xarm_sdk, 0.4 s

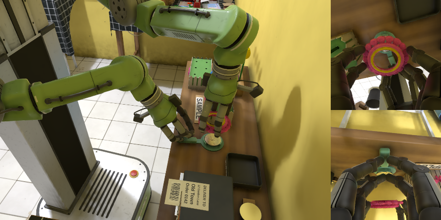R 410 -21 794, 56 14 -81, -25 97 0, 3, tips 18 -9 146, 18 9 146, -18 5 144, -18 -6 144. L 485 -8 856, 0 -1 -100, -19 -98 1, 70, tips 19 43 146, 18 -44 146, -18 -45 147, -18 45 147. Base. Camera 479 -494 1313, -20 71 -67, 96 27 0
right.set_servo_cartesian([409.7, -21.1, 793.8, -179.9, 35.5, -165.7])
right.set_gripper_position(17)
right.move_thumb(18.2, -9.4, 146.0)
right.move_index(18.4, 9.1, 145.7)
right.move_middle(-18.4, 5.3, 144.3)
right.move_ring(-18.4, -5.6, 144.2)
left.set_servo_cartesian([485.5, -8.2, 855.6, 179.7, 0.1, -10.9])
left.set_gripper_position(475)
left.move_thumb(19.4, 42.8, 146.5)
left.move_index(18.4, -43.6, 146.4)
left.move_middle(-18.4, -44.9, 146.8)
left.move_ring(-18.4, 44.7, 146.8)
base.move(0.0, 0.0, 0.0)

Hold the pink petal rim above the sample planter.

right.set_servo_cartesian([410.2, -20.7, 796.4, -179.9, 35.5, -165.7])
right.set_gripper_position(0)
right.move_thumb(18.1, 0.7, 141.1)
right.move_index(18.4, -5.8, 138.8)
right.move_middle(-18.4, -5.7, 139.4)
right.move_ring(-18.4, 5.3, 139.4)
left.set_servo_cartesian([434.7, 34.2, 919.3, 180.1, 0.2, -13.1])
left.set_gripper_position(376)
left.move_thumb(18.5, 12.2, 139.3)
left.move_index(18.4, 1.5, 132.9)
left.move_middle(-18.4, 3.0, 132.7)
left.move_ring(-18.4, -2.3, 132.9)
